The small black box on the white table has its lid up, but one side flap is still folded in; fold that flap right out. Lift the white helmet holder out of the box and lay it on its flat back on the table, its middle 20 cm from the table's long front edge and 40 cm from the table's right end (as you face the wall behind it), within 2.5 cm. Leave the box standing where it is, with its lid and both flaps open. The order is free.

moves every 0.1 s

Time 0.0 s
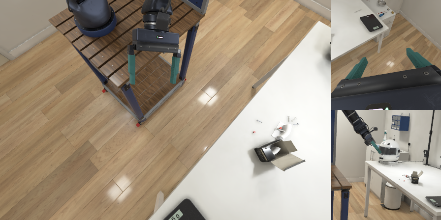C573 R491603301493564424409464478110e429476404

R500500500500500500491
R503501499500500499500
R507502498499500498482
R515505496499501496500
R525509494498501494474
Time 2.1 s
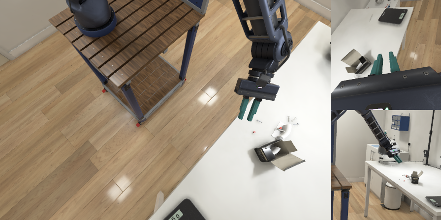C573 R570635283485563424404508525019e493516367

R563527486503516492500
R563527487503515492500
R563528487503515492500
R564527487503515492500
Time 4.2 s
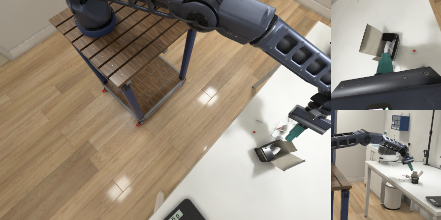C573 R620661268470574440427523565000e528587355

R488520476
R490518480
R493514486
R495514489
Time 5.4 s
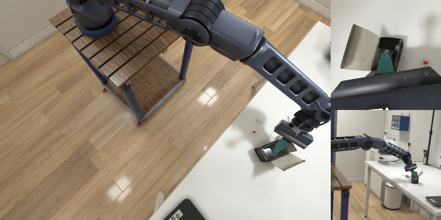C573 R614674258469574440428523565000e525595349

R495494498
R497491499
R497489499
R496486499
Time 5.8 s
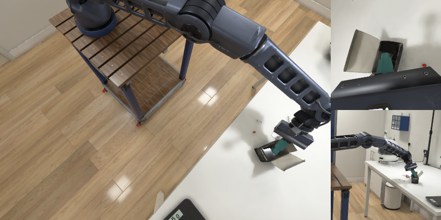C573 R612672258469574440428523565000e524591349

R494484498
R492486497
R489488496
R486490494
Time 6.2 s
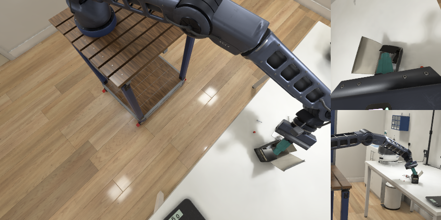C573 R611667257470574440428523565000e523584348

R483494493
R482499493
R483503494
R488504496
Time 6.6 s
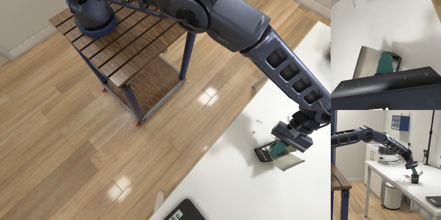C573 R604666255469574440428523565000e520578346

hold
hold
hold
hold
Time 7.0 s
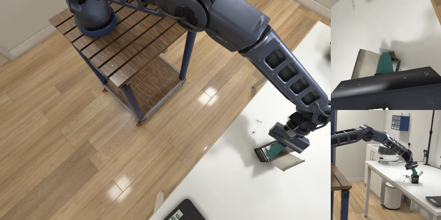C573 R603666254469574440428523565000e519576346

hold
R504496503504494500500
R508493507508488501500
R512488510513481501500
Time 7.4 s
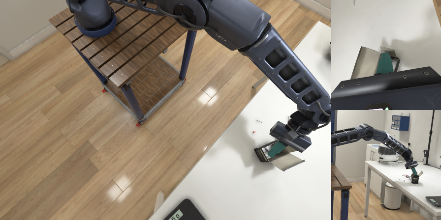C573 R604665255473577442423519561000e518575345

R514488511516476502500
R515486511518473502500
R514488510520471502516
R512490509520471502500
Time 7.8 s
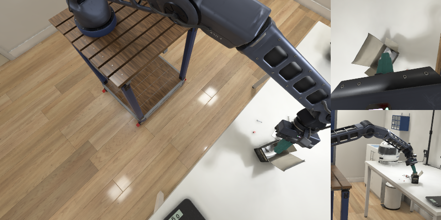C573 R609661259487587453407506537000e512568340

R510493507520471502520
R508496507520471502500
R507499506520470502500
R505501504520470502500
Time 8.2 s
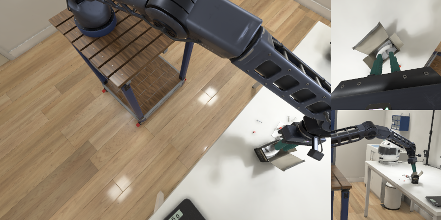C573 R612660261497596471400499505020e506569333

R505503503520471502500
R503505503520472502500
R502506502519474502500
R501505502515479501500
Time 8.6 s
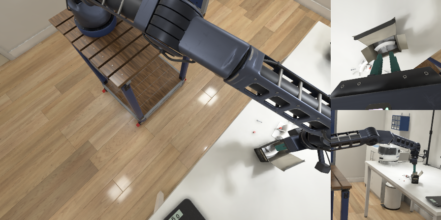C573 R613661262500600493403498474020e505580327

R501504501510485501500
R501502501506492501500
R501501501503496501500
hold
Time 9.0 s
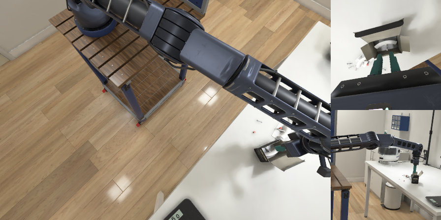C573 R613662262500600500407500464020e507588327

hold
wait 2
R500504499
R499509499
R499519499500499500500
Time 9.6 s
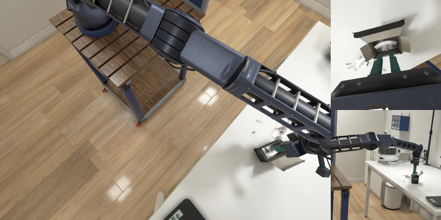C573 R613663262500600500407500464020e508589328

R498526500
R498531501
R498531503
R498527503
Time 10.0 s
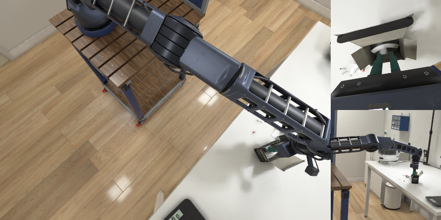C573 R613672262500600500407500463020e507593326

R499524502
R499520501
R500518501
R500514501
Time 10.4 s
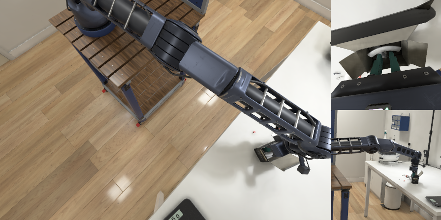C573 R612680263500600500407500463020e507596326

R500510500
hold
hold
hold
R500500500500500500480
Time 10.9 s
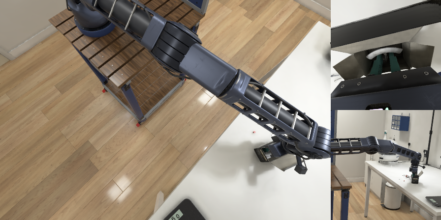C573 R612682263500600500407500463020e507597326

hold
hold
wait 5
R500494500
R500488500
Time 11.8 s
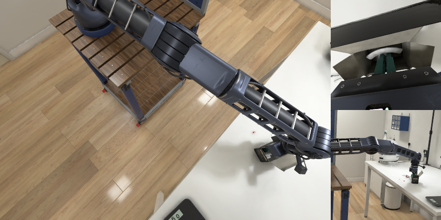C573 R612682263500600500407500463006e507597326

R500478500
R500472500499500499500
R501473500493500497500e485463493
R500477500487500495500
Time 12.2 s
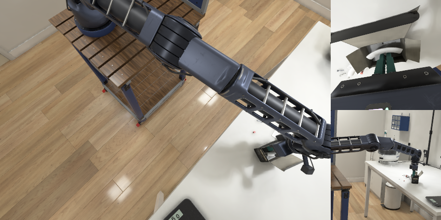C573 R612675263501600498407500463006e506591325

R500482500481500493500
R499484500479500492500
R500478500482500492500
R500469497486500494500
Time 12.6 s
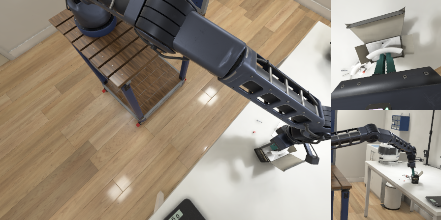C573 R613670263507598479407499463006e499571325

R500458497494500497500
R500452499501500500500
R499456501505500502500
R499464502506500503500
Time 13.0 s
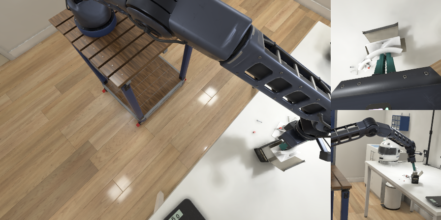C573 R612654262511596473407500464006e496562327

R500479502
R500490501503500501500
hold
hold
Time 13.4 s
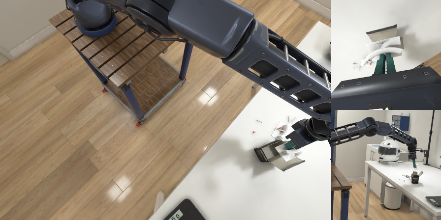C573 R612649263509597477407500463006e497562327

hold
R496499495
R490497489502500501500
R479494477504500502500
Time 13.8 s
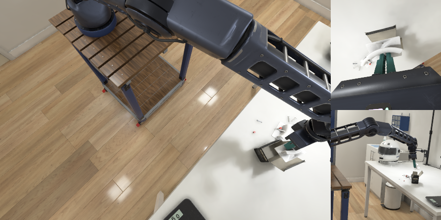C573 R612649262509597478407500463006e496562326

R470492467506500503500
R461491457508500503500
R455491451509500503500
R453493448509500503500
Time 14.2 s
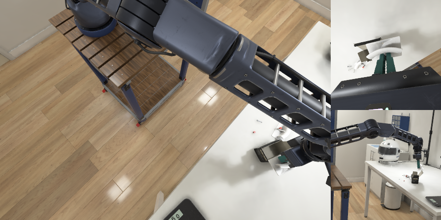C573 R602647251506599484407500463006e491566320

R452496447509500503500
R453500449509500504500
R456504453508500504500
R465515462506500503500
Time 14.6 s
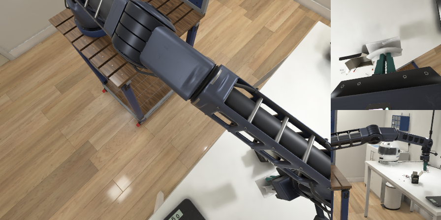C573 R585646232502600496407500463006e487576314

R475526472504500502500
R485539484
R493547492
R496551496
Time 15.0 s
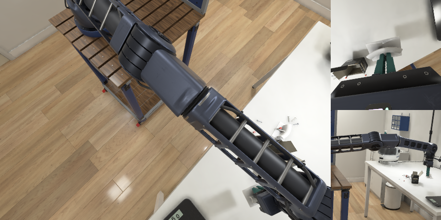C573 R578656225500600500407500463006e488587311

R498553498
R498553498
R499552499
R499542499
